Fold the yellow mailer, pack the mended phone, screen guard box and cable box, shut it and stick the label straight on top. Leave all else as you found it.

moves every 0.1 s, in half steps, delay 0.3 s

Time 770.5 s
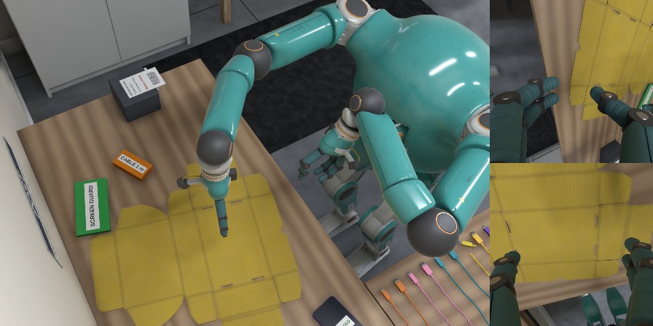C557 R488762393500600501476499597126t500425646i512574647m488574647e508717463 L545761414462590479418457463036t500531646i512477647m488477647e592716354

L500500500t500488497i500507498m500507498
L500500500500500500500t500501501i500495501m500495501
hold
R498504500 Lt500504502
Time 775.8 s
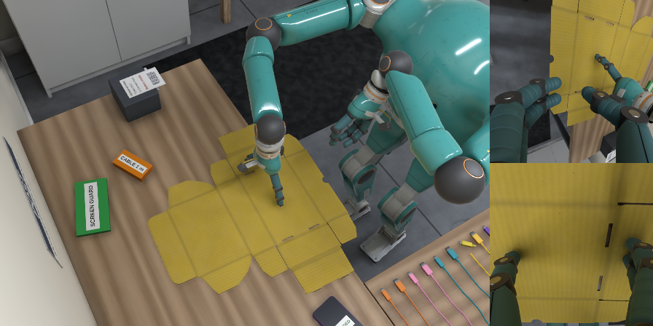C557 R519795428501600500449500586126t500425646i512575646m488575646e516735502 L564759436461589477423454455025t500521645i512480646m488480646e607710378

Ri500497501
hold
Ri500496502
Rt500503501
R500502500500500500500m500497501
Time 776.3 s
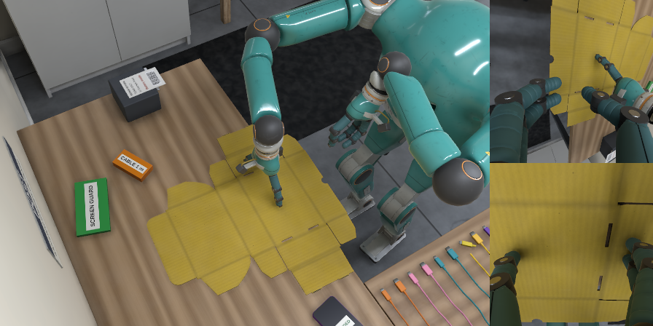C557 R518795428501600500449501586126t500425646i512575646m488574646e515735502 L564759435461589477423454455025t500521645i512480646m488480646e607710378

R503502504500496500500
R505506509500492500500
R505506509500492500500
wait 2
Rt500501501
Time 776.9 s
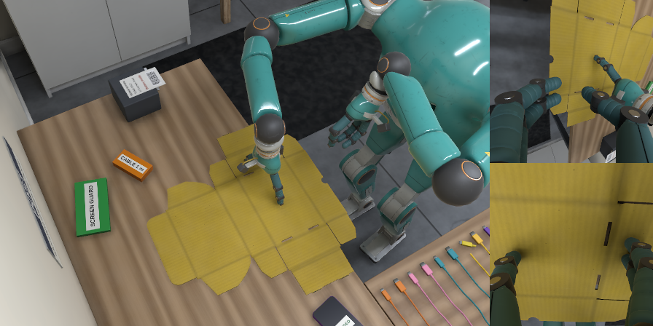C557 R519795428501600500447501585126t500426646i512574647m488573647e515735503 L563759435461589477423455455025t500521645i512480646m488480646e607710378

R505508505502496498500t500501500
R508508511502492498500m500500501
R506508511t500501500m500501500
R503508508500496500500i500498500
R501508504
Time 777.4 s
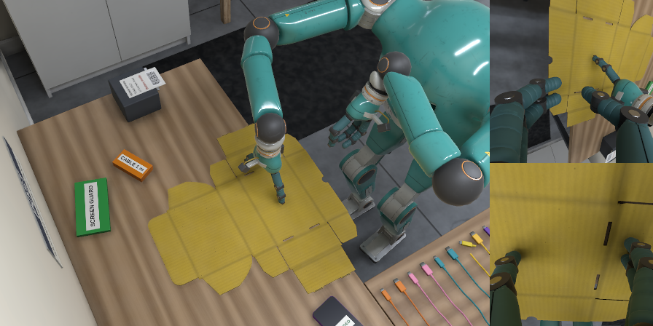C557 R519795429501600500444500583126t500426646i512573647m488573647e515735504 L564759435461589477423455455025t500521645i512480646m488480646e607710378

hold
hold
R500512502t500501501i500499501m500502499 L500516500
R500520502 L500538500
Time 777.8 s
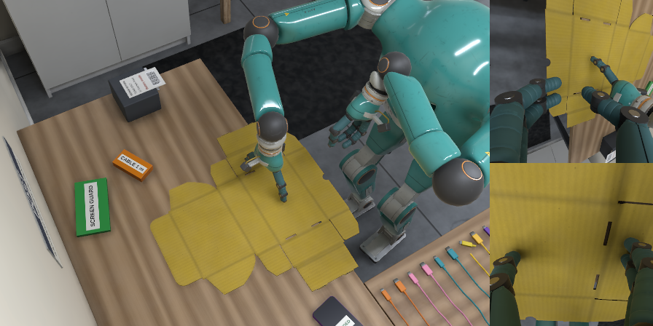C557 R520795430500600500442500581126t500425645i512573647m488573647e514735504 L564759435461589477423455455025t500521645i512480646m488480646e607710378

R501522504i500499501 L498560500
L498580498
R501522504502500498500 L498590498
Rt500499500 L498592500502502500500
Rt500499500 L498586500e498552498
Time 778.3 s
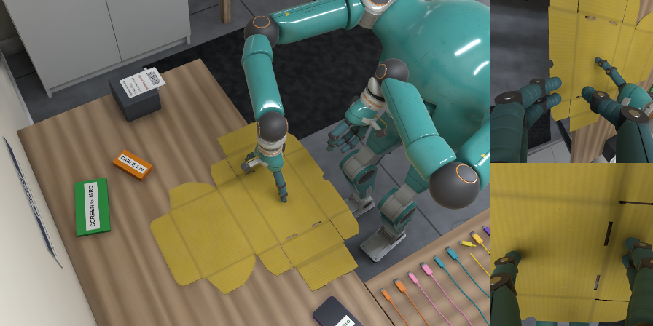C557 R520795430500600499442501581126t500426646i512574647m488574647e514735504 L564766435461589477423454455025t500521645i512480646m488480646e606715378

L496580499e498546500
Rm500501500 L491570495e502544498
Rt500499499 L487560492e504538499
L476536486e506520497
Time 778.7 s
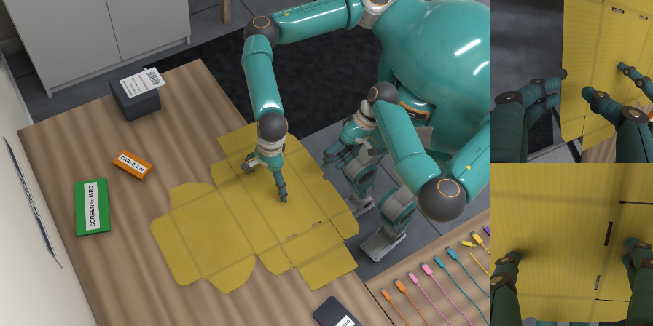C557 R520795430500600499442501581126t500426646i512574647m488574647e514735504 L564786435461589477423455456025t500521645i512480646m488480646e605728377

L462512479e507502493
L469488481e505486493
L480466487
L484454490
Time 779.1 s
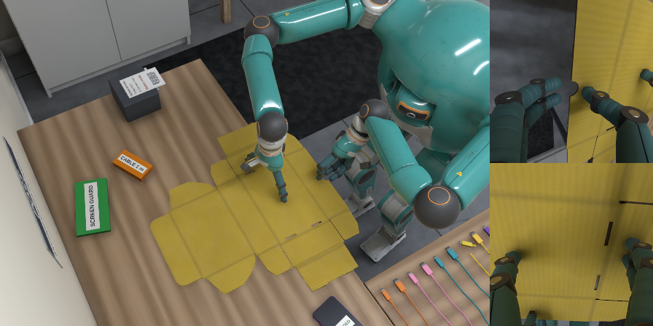C557 R520795430500600499442501581126t500426646i512574647m488574647e514735504 L562798434461589477423455456025t500521645i512480646m488480646e605735377

L480450489i500501500m500503500
L474454486
L469456483i500505499m500507499
Rm500501499 L462462477i500507499m500508498
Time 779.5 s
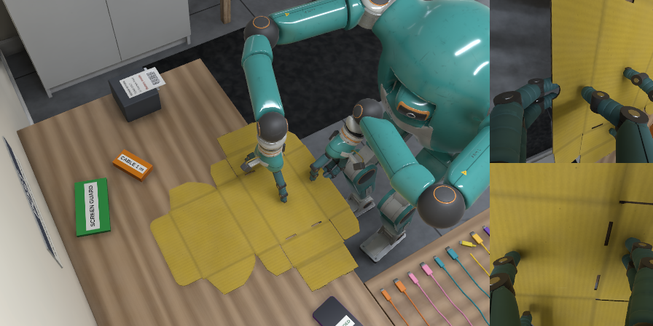C557 R520795430500600500442500581126t500425645i512574647m488574647e514735504 L556794431461589477422455456027t500521645i512478647m488476647e606731376

L456470474i500508498m500509498
Rt500499500 L456482474i500509498m500510498
Ri500497501 L458492476m500509498e500490500
Rm500502500 L469496483i500507499m500508498
